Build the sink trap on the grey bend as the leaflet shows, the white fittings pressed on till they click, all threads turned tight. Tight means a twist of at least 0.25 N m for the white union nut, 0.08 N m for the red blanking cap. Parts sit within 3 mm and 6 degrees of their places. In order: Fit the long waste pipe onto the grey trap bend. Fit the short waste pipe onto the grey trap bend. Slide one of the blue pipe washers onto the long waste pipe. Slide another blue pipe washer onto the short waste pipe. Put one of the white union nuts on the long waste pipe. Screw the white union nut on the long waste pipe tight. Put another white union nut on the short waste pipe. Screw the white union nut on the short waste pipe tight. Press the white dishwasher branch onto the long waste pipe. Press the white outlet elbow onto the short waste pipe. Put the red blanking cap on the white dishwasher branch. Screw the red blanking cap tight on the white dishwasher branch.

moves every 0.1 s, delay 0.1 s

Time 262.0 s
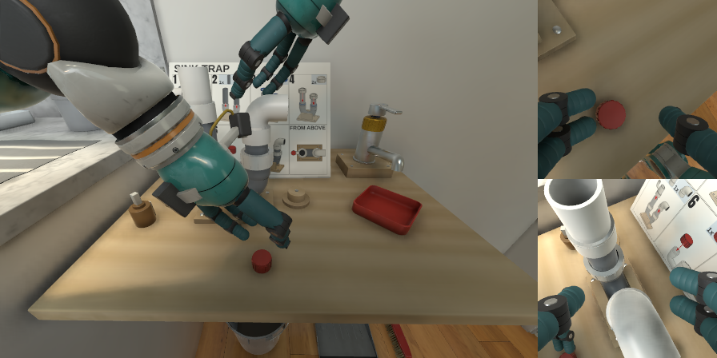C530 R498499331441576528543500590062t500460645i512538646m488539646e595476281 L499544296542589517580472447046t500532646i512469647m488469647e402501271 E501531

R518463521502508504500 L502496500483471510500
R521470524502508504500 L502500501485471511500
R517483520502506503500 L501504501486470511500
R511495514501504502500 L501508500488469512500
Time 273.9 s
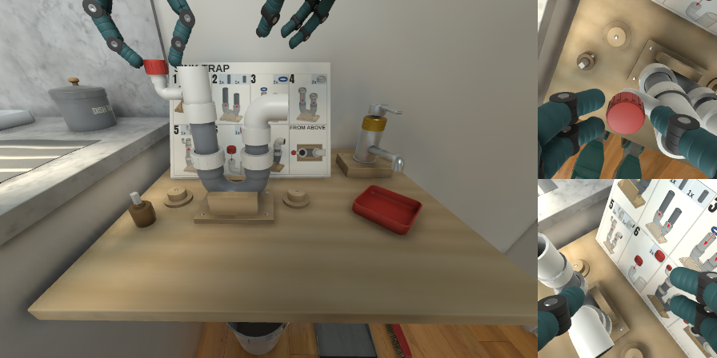C530 R507486342440570539555500583062t500460645i512538646m488539646e598472280 L461495331500600500582500557033t500526646i512476647m488476647e407449282 E501531

L499500501501447501500
L499500501500447501500
L499500500500447501500
L500502500500447501500e499494498
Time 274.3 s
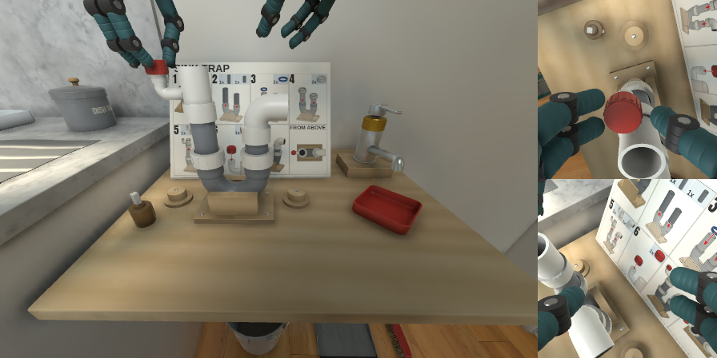C530 R507486342441570539555500583062t500460645i512538646m488539646e598472280 L460495331499600500516500599033t500526646i512476647m488476647e407448281 E501531

L500503500500448500500
L500503500501455500500
L500503500501465501500
L500502500500480501500
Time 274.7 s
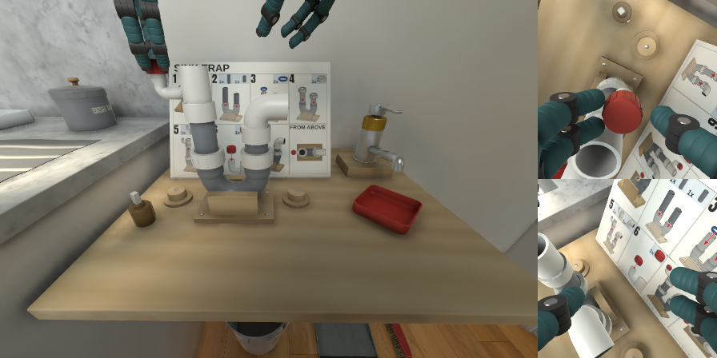C530 R507486342440570539555500583062t500460645i512538646m488539646e598472280 L460496331500600500451499587033t500526646i512476647m488476647e406446281 E501531

L500501500
hold
hold
Lt500492500i500509500m500509500
Lt500488500i500512500m500512500
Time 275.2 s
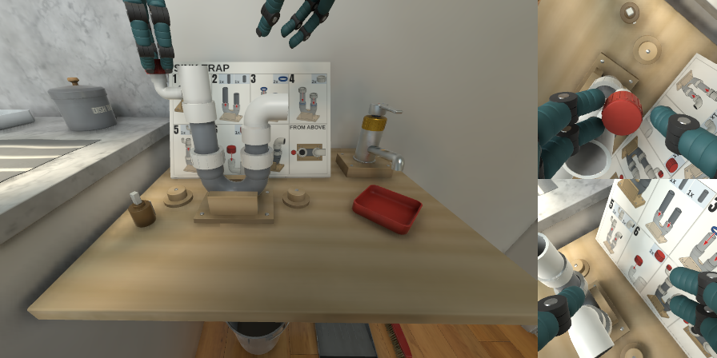C530 R507486342441570539555500583062t500460645i512538646m488539646e598472280 L460496331499600500446500584033t500525646i512476647m488476647e406446281 E501531

Lt500496500i500502500m500502500
Lt500498498i500502498m500502498
Lt500493495i500507496m500506496
Lt500486493i500513495m500512495
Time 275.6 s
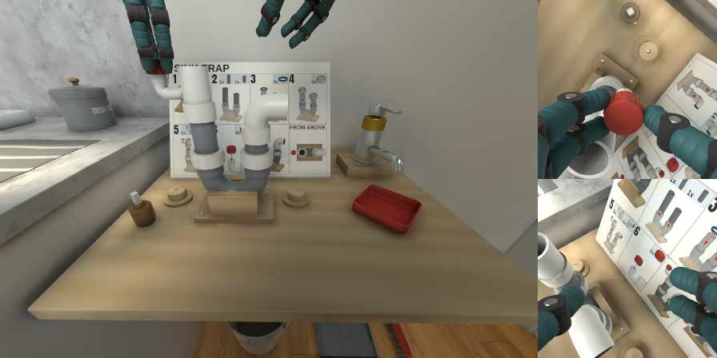C530 R507486342440570539555500583062t500460645i512538646m488539646e598472280 L460496331499600500446500584022t500519645i512480647m488480647e406446281 E501531

L500499500500507500500t500488495
L500499500500520499500t500487495i500513495m500513496
L500499500500535499500i500513496
L500499501500546499500m500511496
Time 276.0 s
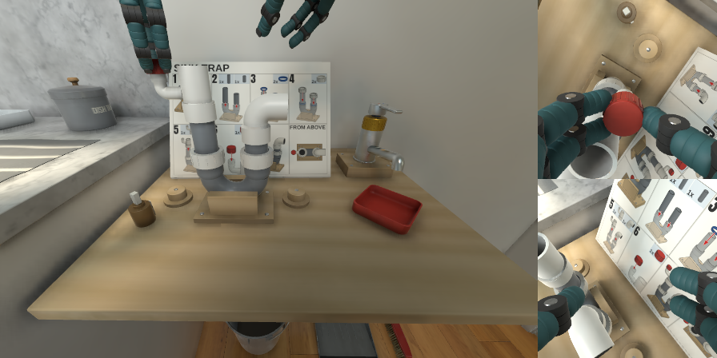C530 R507486342440570539555500583062t500460645i512538646m488539646e598471280 L461496331500600500465500594019t500517644i512481646m488482646e406447281 E501531

L500499501500552500500
L499499500500554500500
L499499500500555499500
L499499501499555499500
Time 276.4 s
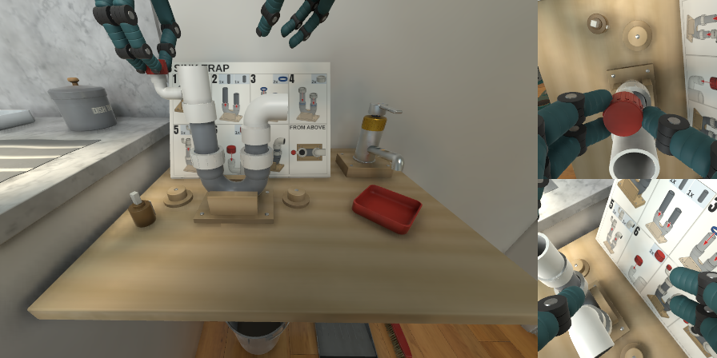C530 R507486342440570539555500583062t500460645i512538646m488539646e598471280 L461496331500600500541500591019t500518644i512482646m488482646e406449282 E501531

L498499501500554499500
L498499501500554499500
L498500501500554499500
L498500501500554499500e500499499
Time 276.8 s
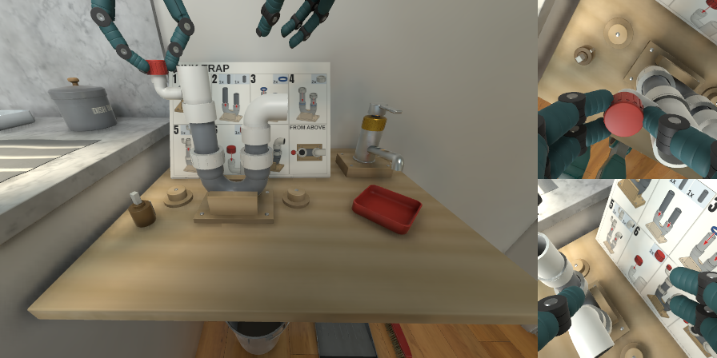C530 R507486342440570539555500583062t500460645i512538646m488539646e598472280 L461496331500600500595500531019t500518644i512482646m488482646e406451282 E501531

L498499502500555499500
L498499502500555499500
L498500502500554499500
L499500502500554499500
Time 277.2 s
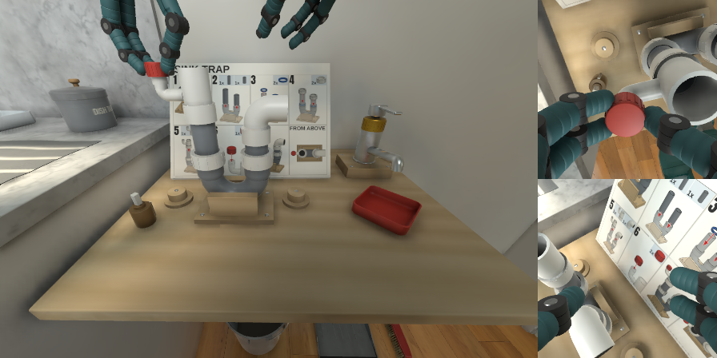C530 R507487342440570539555500583062t500460645i512538646m488539646e598472280 L461497331500600499587500451019t500519644i512483646m488483646e406452282 E501531

L499499502500554499500
L499499502500554499500t500485494i500509496m500509497
L499500502500555499500
L499500502500555499500
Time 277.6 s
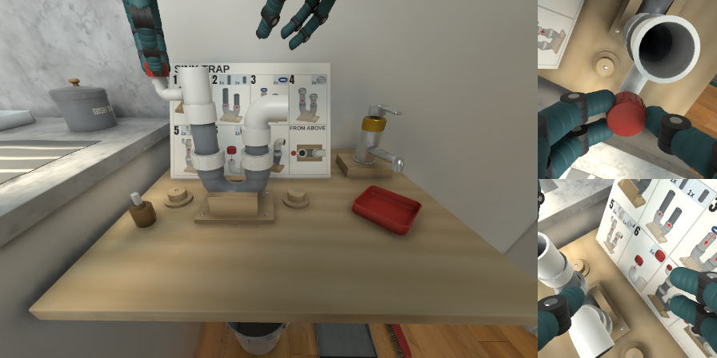C530 R507486342440570539555500583062t500460645i512538646m488539646e598472280 L461497331500600499524499403019t500519645i512483646m488484645e406454282 E501531

L499499502500550499500
L500499502500541500500
L500499502500527500500
L500499502500512500500
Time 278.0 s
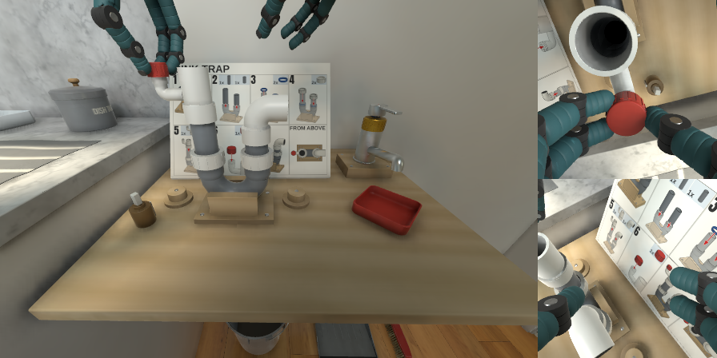C530 R507486342440570539555500583062t500460645i512538646m488539646e598472279 L460497331499600500457499410019t500519645i512483645m488484645e406454282 E501531

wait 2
L500500500500500500500
hold
L500500501
hold
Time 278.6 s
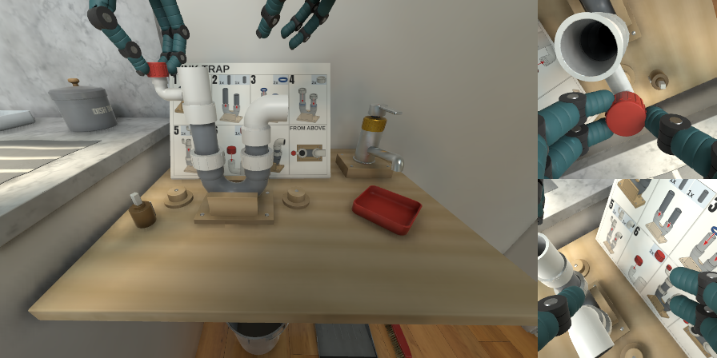C530 R507486342441570539555500583062t500460645i512538646m488539646e598472280 L460497331499600499451499413019t500519644i512483645m488484645e406455282 E501531

L500500500
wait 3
Li500509497
Lt500493498i500505499m500504499
Lt500501500i500499500m500499500
Lt500502500i500498500m500498500
Lt500503500i500497500m500497500
Lt500503500i500497500m500497500
hold
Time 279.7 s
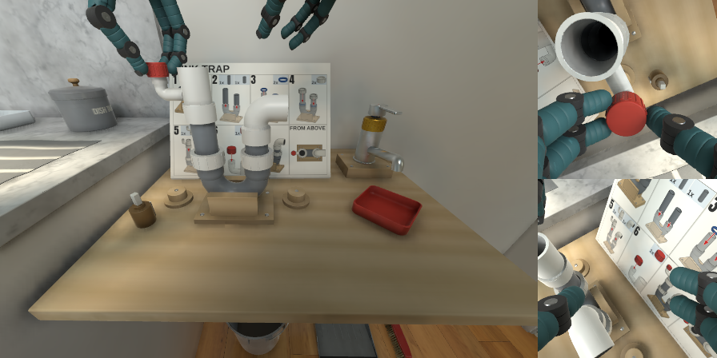C530 R507487342440570539555500583062t500460645i512538646m488539646e598472279 L460497331499600499452499412024t500522645i512480646m488481646e406455282 E501531

Li500498500m500497500
Lt500501500i500498500m500497500
L500499500501491500500t500502501i500498501
L500497500501477499500i500498501m500498501
L500496500501463500500
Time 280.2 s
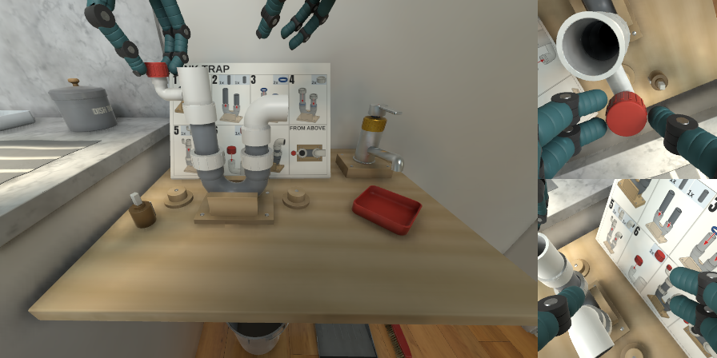C530 R507486342440570539555500583062t500460645i512538646m488539646e598472279 L460497331500600500461500408031t500525645i512477646m488477646e406454282 E501531

L500496500501452500500i500499500
L501497500500446500500
L501499500500444500500
L500500501500444501500
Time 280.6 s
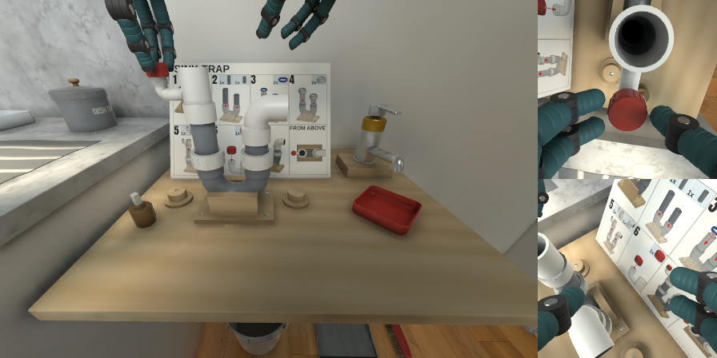C530 R507486342440570539555500583062t500460645i512538646m488539646e598472279 L461495331501600501533500405033t500525646i512476647m488476647e406453282 E501531

L500500501500444501500
L501499500500443500500
L501500500500443500500
L500500500500444501500
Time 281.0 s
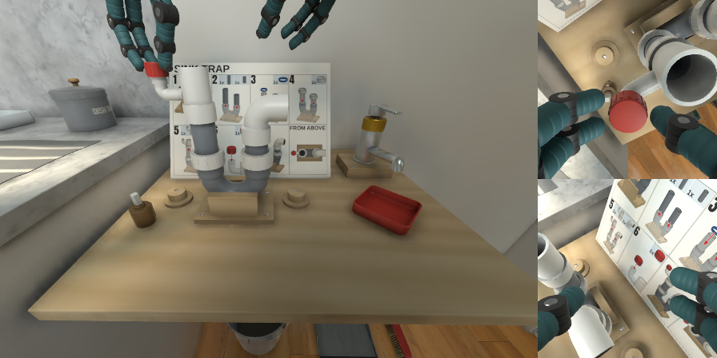C530 R507486342440570539555500583062t500460645i512538646m488539646e598472279 L461495331501600501593500463033t500525646i512476647m488476647e406452282 E501531

L500500501500444501500t500501500
L500500501500444500500
L500500501500444500500e499494498
L499500500500443501500
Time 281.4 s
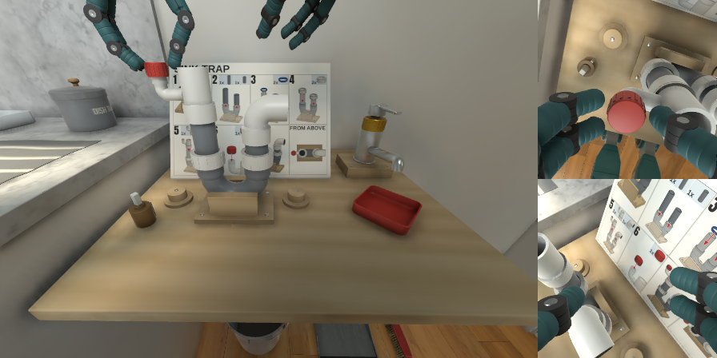C530 R507487342440570539555500583062t500460645i512538646m488539646e598472279 L461496331501600500589499545033t500525646i512476647m488476647e406450281 E501531

L499500500500443501500
L500501500500444501500
L500500500500444501500
L500499500500444500500
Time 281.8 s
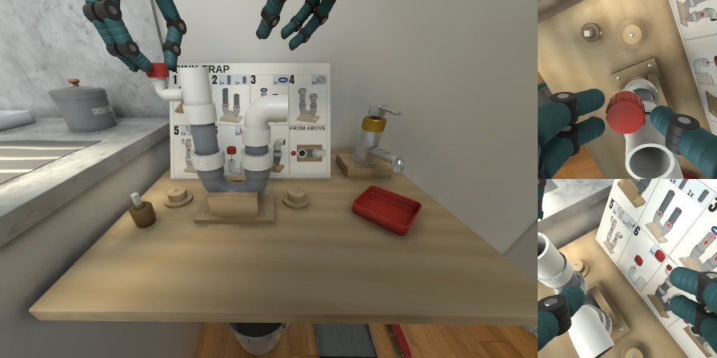C530 R507487342441570539555500583062t500460645i512538646m488539646e598472279 L461496331500600500525500597033t500526646i512476647m488476647e406449281 E501531

L499499500501444500500
L499500500500444501500
L500500500500443500500
L501501500500443500500
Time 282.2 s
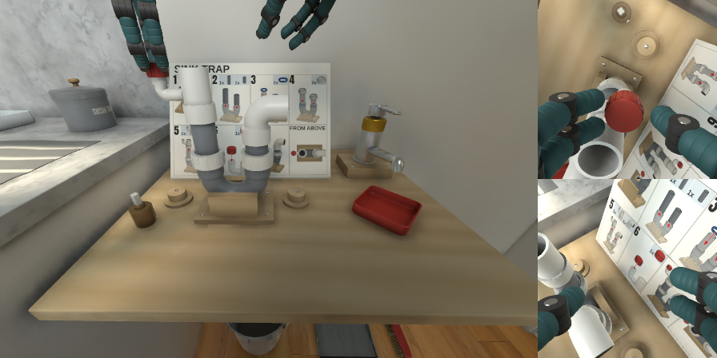C530 R507487342440570539555500583062t500460645i512538646m488539646e598472279 L460495331500600501443500582033t500526646i512476647m488476647e406447281 E501531

L500503499500444501500
L500504500500450500500m500499500e500495499
L500504501500459500500
L500503500500474500500m500497500
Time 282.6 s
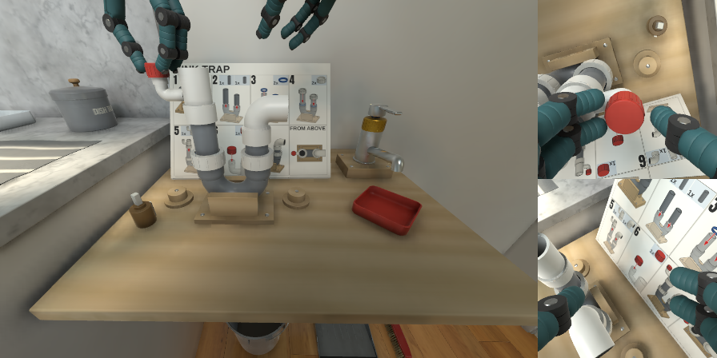C530 R507487342441570539555500583062t500460645i512538646m488539646e598472279 L460497331500600501402500518032t500526646i512476647m488477646e406446280 E501531

L500501500500489500500
L500500500
hold
Lt500499500i500500501
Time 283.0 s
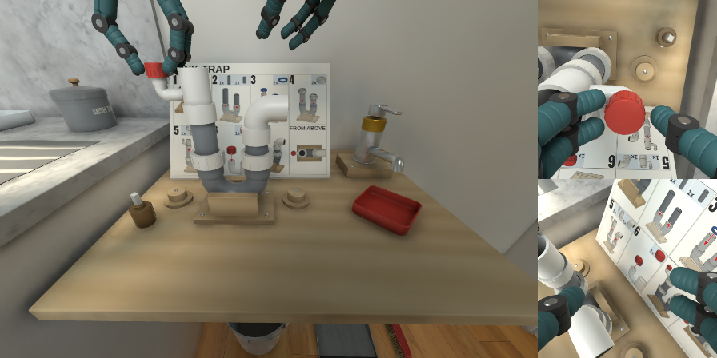C530 R507487342440570539555500583062t500460645i512538646m488539646e598472279 L460497331500600501400500502033t500526646i512476646m488476646e405446280 E501531

Lt500490500i500509500m500508500
Lt500488500i500512500m500511500
Lt500492500i500507500m500511501
Lt500498499i500501499m500499500
Lt500492496i500506497m500502498
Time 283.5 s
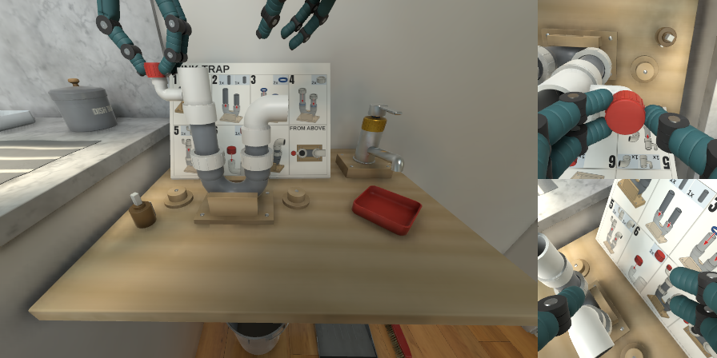C530 R507487342440570539555500583062t500460645i512538646m488539646e598472279 L460497331501600501400500502021t500520647i512481648m488482648e406445280 E501531

Lt500485493i500511495m500507496
L500501500500509500500t500487495i500510496m500507497
L500500500500522500500t500487495i500511496
L500500500500537500500i500511497m500507498
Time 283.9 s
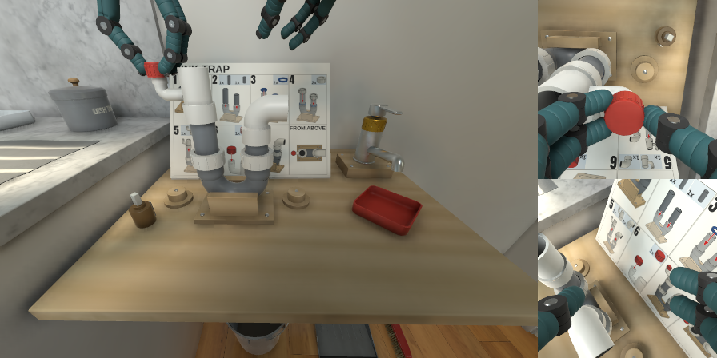C530 R507487342441570539555500583062t500460645i512538646m488539646e598472279 L460497331500600501401500512019t500518645i512482646m488482646e405446280 E501531

L500500500500550500500
L500500500500557500500t500487495
L500500500500558500500t500488496
L500500500500558500500t500487495i500512496m500508497
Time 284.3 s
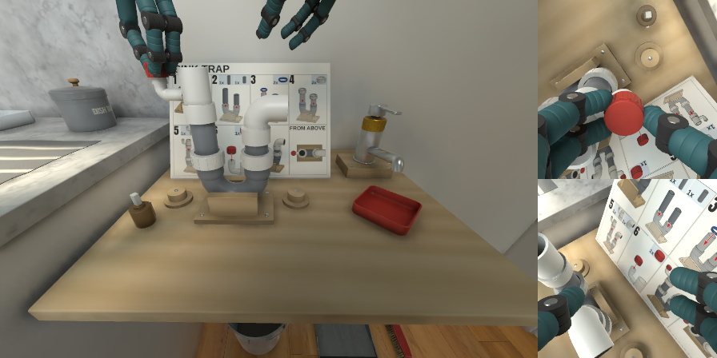C530 R507487342440570539555500583062t500460645i512538646m488539646e598472279 L460497331500600501436500577019t500518645i512482647m488482646e406448281 E501531

L500500500500559500500t500485494i500513495m500509496
L500500500500559500500t500484493i500514495m500511496
L499500500500559500500t500483493i500515495
L499500500500559499500
